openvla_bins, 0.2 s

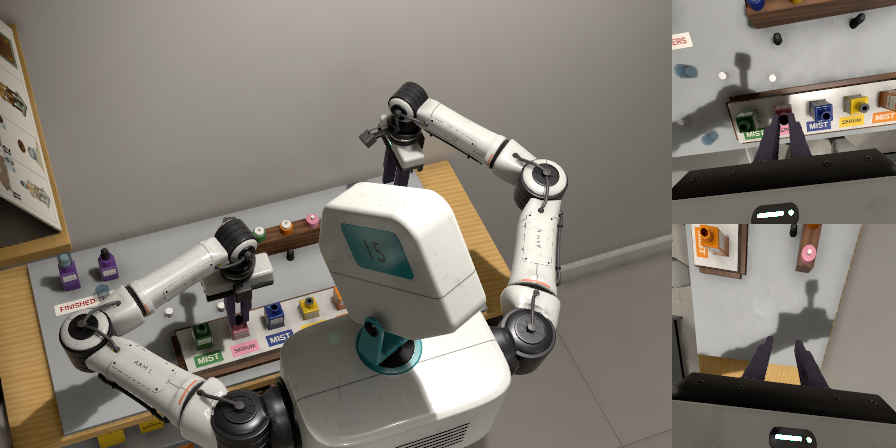R 121 -79 2026, -7 60 80, -35 -77 54, 40. L -194 183 1884, -7 59 80, 93 -24 26, 16. Base. Camera 1728, 7 -59 -80

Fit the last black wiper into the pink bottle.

128 128 128 128 128 128 80 128 130 130 128 128 128 61 128 128 128
